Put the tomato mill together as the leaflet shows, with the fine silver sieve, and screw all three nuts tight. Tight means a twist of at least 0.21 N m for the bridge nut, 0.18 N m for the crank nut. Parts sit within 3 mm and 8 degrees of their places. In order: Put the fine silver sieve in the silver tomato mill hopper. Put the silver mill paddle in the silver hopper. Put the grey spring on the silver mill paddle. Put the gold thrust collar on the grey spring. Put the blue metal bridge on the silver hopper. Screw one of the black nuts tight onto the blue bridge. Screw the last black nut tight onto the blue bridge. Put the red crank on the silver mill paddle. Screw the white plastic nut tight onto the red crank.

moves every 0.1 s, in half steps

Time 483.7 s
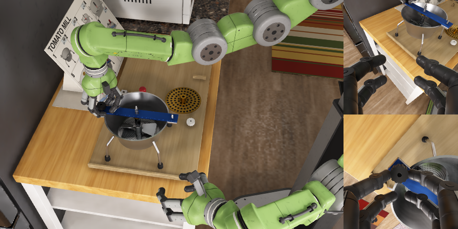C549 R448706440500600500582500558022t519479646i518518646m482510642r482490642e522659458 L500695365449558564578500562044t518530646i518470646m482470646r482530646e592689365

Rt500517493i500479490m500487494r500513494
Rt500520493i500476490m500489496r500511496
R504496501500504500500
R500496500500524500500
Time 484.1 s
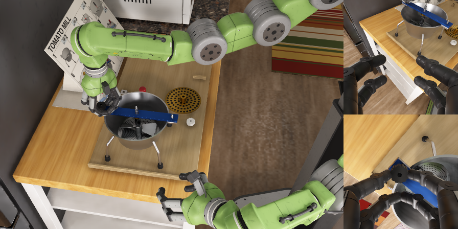C549 R448706440500600499583500555021t519480646i518517646m482506642r482494642e522659458 L500695365449558564578500562044t518530646i518470646m482470646r482530646e592689365

R498496498500548500500
R494498499500576500500
R490498498502598500500
R488498500502610500500
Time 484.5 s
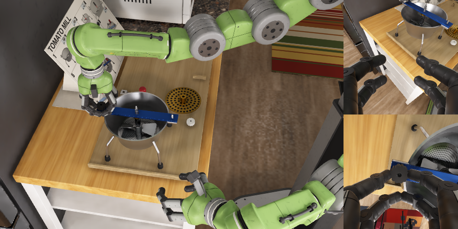C549 R445706439500600500600500499021t519480647i518517646m482506642r482494642e520654458 L500695365449558564578500563044t518530646i518470646m482470646r482530646e592689365

R487498504502612500500
R488498508500612500500
R490498510500610502500
R494498513500610502500
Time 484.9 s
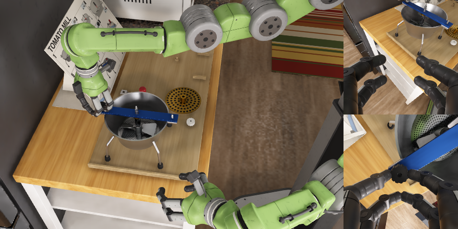C549 R441706440500600500568500427021t519480647i518517646m482506642r482494642e518647458 L500695365449558564578500562044t518530646i518470646m482470646r482530646e592689365

R495498515500612500500e491474507
R499498516500612500500e489480506
R503498519500612500500e491484507
R505498517500610500500
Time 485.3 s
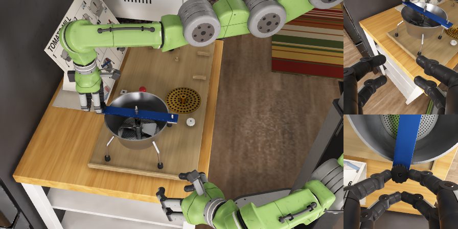C549 R440706444500600500494500400021t519481646i518518646m482506642r482494642e516644459 L500695365449558564578500562044t518530646i518470646m482470646r482530646e592688365

R509498518500612500500
R513498517500612500500
R516498515500610500500e507510507
R518498511500610500500
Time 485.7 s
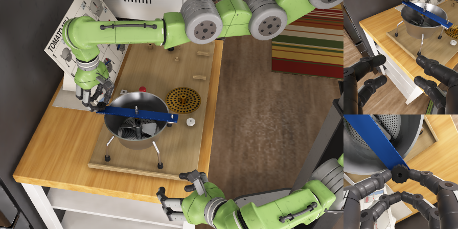C549 R442706447500600500423500436021t519481646i518518646m482506642r482494642e518643461 L500695365449558564578500562044t518530646i518470646m482470646r482530646e592688365

R519498509500610500500e511516506
R521498506500610500500e510514504
R522498502500610500500
R520498499500610500500e512508500
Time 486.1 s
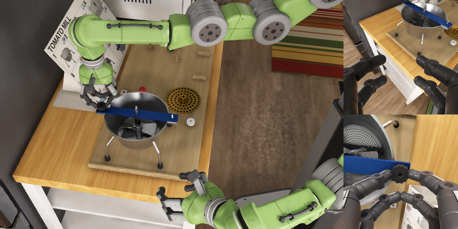C549 R445706448500600500401500511021t519481646i518518646m482506642r482494642e521646462 L500695365449558564578500562044t518530646i518470646m482470646r482530646e592688365

R521498496500610500500e509512497
R519498493500610500500e507512497
R518500491500610500500
R514498488500610500500e505502495
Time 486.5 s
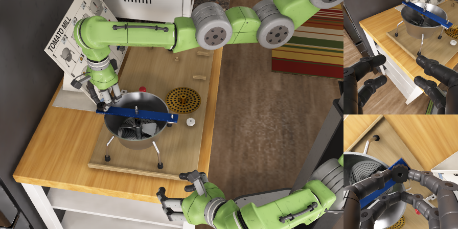C549 R448706447500600500440500580021t519481646i518518646m482506642r482494642e524649462 L500695365449558564578500562044t518530646i518470646m482470646r482530646e592688365

R513498486500608500500e501500492
R508498487500594500500e497500493
R506500491500574500500t500514495i500481492m500492496r500508496e495500493
R505498495500550500500t500505499i500493498m500497499r500503499
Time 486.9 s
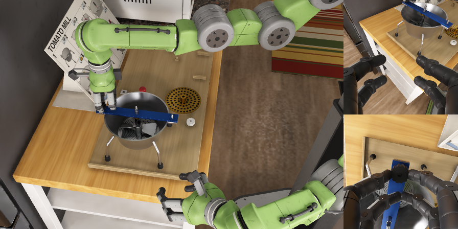C549 R450706444500600500498500600021t519481647i518518646m482506642r482494642e525649461 L500695365449558564578500562044t518530646i518470646m482470646r482530646e592689365

R505498497500532500500t500499500i500501500m500501500r500499500
R504498499500516500500i500501500m500501500r500499500
R504498503500502500500t500499500i500502500m500502500r500498500
R503498505500484500500t500498500i500502500m500502500r500498500
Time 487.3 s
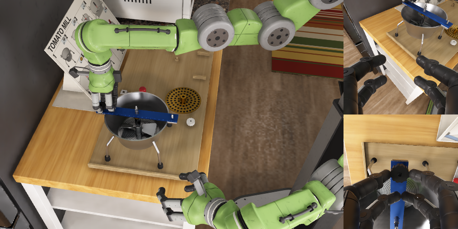C549 R450706444500600500506500600026t519478647i518520647m482508642r482492642e525649460 L500695365449558564578500562044t518530646i518470646m482470646r482530646e592689365

R503500507500464500500t500495500i500505500m500508501r500492501
R500500512498432500500t500493499i500505500m500513503r500487503
R497498516498404500500t500497499m500513503r500486503
R495498515500390500500m500510503r500490503
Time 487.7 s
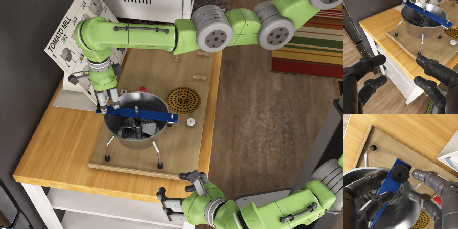C549 R449706446500600500453500588037t519473646i518525647m482521645r482479645e525650462 L500695365449558564578500562044t518530646i518470646m482470646r482530646e592689365

R491498515500388500500m500506502r500494502
R488496512500386500500m500504501
R488496510500386500500r500498500
R489498504500388502500
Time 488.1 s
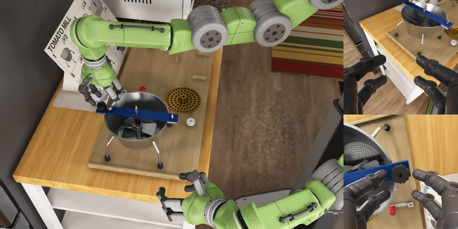C549 R446706448501600500403500524036t519473646i518526647m482525647r482475647e522651462 L500695365449558564578500563044t518530646i518470646m482470646r482530646e592689365

R487498502498388502500
R486498498500386500500
R487496496500386500500
R489496492500386500500
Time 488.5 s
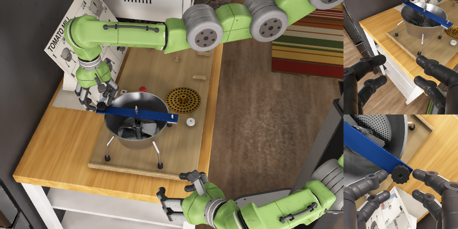C549 R442706447501600500417501444036t519473646i518526647m482526647r482474646e518650462 L500695365449558564578500563044t518530646i518470646m482470646r482530646e592689365

R492498490500388500500
R496498487500388502500
R498498486498388502500
R501498484500388500500
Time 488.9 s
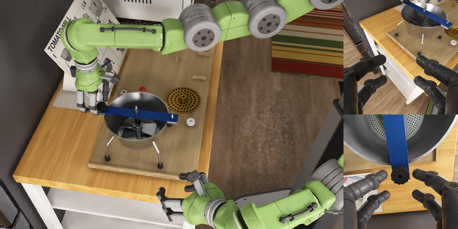C549 R441706444500600500485500401036t519473646i518526647m482526647r482474646e517648460 L500695365449558564578500562044t518530646i518470646m482470646r482530646e592689365

R503496484500386500500
R509498485500386500500
R513500486500386500500
R515498486500388500500
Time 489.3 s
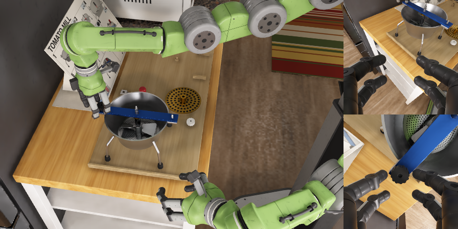C549 R441706441500600501563500423036t519473646i518526647m482526647r482474646e517649458 L500695365449558564578500562044t518530646i518470646m482470646r482530646e592689365

R516498489498388500500
R519498493498388500500
R521498498500386500500
R520498501500388500500
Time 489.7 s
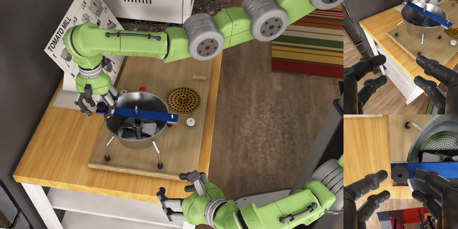C549 R445706439500600500600500495036t519473646i518526647m482526647r482474646e519654457 L500695365449558564578500562044t518530646i518470646m482470646r482530646e592689365

R522498504500392500500
R519500505500410500500
R513498504500434500500t500502501i500497500m500497500r500502500
R510498504500458500500t500507501i500491500m500492500r500508500
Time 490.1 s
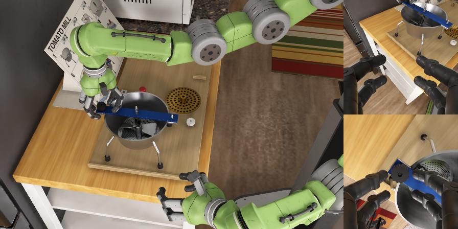C549 R447706440500600500586500552034t519474647i518524647m482524647r482475646e521659458 L500695365449558564578500562044t518530646i518470646m482470646r482530646e592689365

R506498503500478500500t500511500i500488500m500488500r500511500
R504498503500492500500t500504500i500498500m500498500r500502500
Rt500506497i500491496m500492497r500507497
Rt500512495i500480491m500484493r500515493
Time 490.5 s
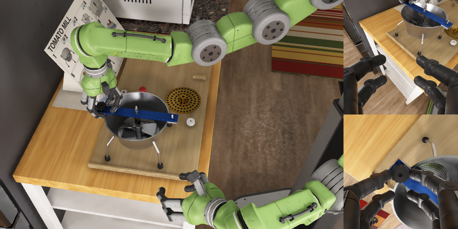C549 R447706440500600500582500557023t519480646i518519647m482515645r482485645e521659458 L500695365449558564578500562044t518530646i518470646m482470646r482530646e592689365

Rt500518492i500473487m500477489r500523489
Ri500474488m500483492r500517492
Rt500519492i500473488m500488494r500512495
Rt500519493m500488495
hold
hold
R504494501
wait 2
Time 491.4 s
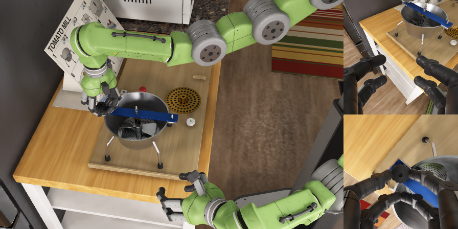C549 R447706440500600500582500557021t519481646i518519646m482505642r482494642e521659458 L500695365449558564578500562044t518530646i518470646m482470646r482530646e592689365

R500496500500522500500t500522490i500468484m500484490r500517491
R496496497500550500500t500531484i500456473m500473481r500528482
R492496499500580500500t500532482i500455471m500471479r500529480
R488494500500602500500t500533482i500454470m500470479r500530480
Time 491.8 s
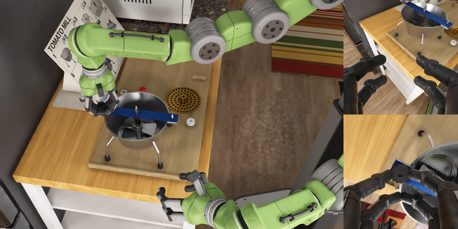C549 R446706439500600500596500526020t519482646i518518646m482505641r482495641e520657458 L500695365449558564578500562044t518530646i518470646m482470646r482530646e592689365

R487494502500612500500
R487496506500614502500
R488496510500614502500
R492494513500616500500
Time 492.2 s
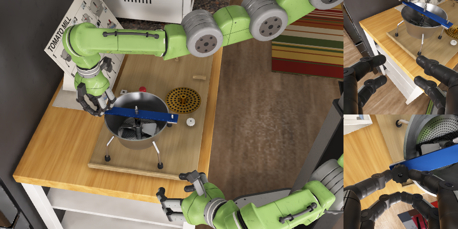C549 R443706439500600499590500456020t519482646i518518646m482505641r482495641e518650458 L500695365449558564578500562044t518530646i518470646m482470646r482530646e592689365

R495496515500616500500
R497496516502614500500e493482505
R501496516502614500500e493488505
R505494519500616500500
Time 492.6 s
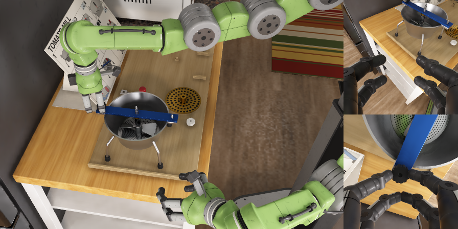C549 R440706442500600500526500404020t518482646i518518646m482505641r482495641e517647459 L500695365449558564578500563044t518530646i518470646m482470646r482530646e592689365

R509496518500616500500
R513496517500614500500
R516496515500614500500
R518496511500616500500
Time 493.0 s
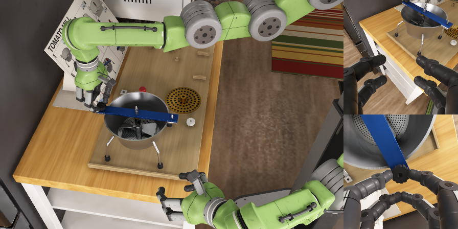C549 R441706446500600500437500423020t518482646i518518646m482505641r482495641e518646461 L500695365449558564578500562044t518530646i518470646m482470646r482530646e592689365

R521496508500616500500e509500506
R521496506500614500500
R522496502500614500500
R523496498500614500500e512502500
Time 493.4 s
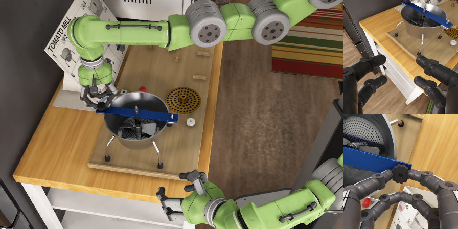C549 R445706448500600501400500497020t518482646i518518646m482505641r482495641e521646462 L500695365449558564578500562044t518530646i518470646m482470646r482530646e592688365

R521496494500616500500e508508499
R520496491498612500500e507510497
R516496491498594500500e507502497
R514496492500574500500
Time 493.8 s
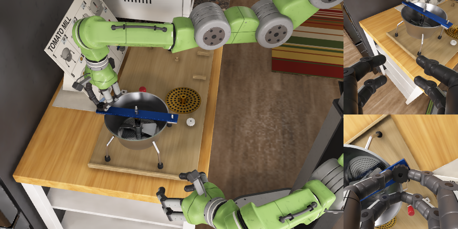C549 R448706447500600500427500568020t518482646i518518646m482505641r482495641e524648462 L500695365449558564578500562044t518530646i518470646m482470646r482530646e592688365

R509496493500554500500e501500496
R507496495500536500500e498506498
R507496497500518500500
hold
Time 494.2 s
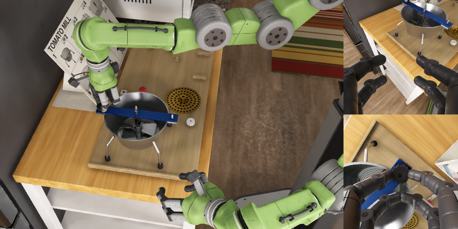C549 R449706446501600500449500586020t518482646i518518646m482505641r482495641e524649461 L500695365449558564578500563044t518530646i518470646m482470646r482530646e592689365

hold
hold
R507496497500518500500
R507496495500534500500
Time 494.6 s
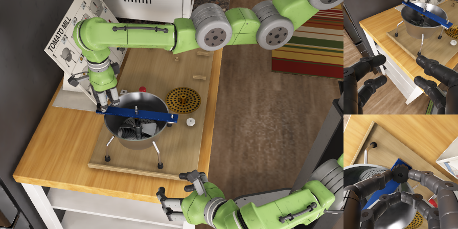C549 R449706445501600500457500590020t518482646i518518646m482505641r482495641e524649461 L500695365449558564578500562044t518530646i518470646m482470646r482530646e592689365

R507496495500540502500
R507496495500542502500
R505496495500542500500
R505496495500542500500
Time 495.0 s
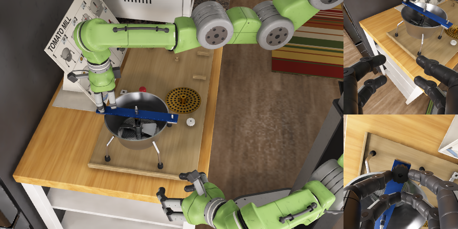C549 R449706444501600500485500599020t517482646i518518646m482505641r482495641e525647461 L500695365449558564578500562044t518530646i518470646m482470646r482530646e592689365

R505496493500542502500
R505496495500540502500
R505496497500526500500i499454471
Ri499454471
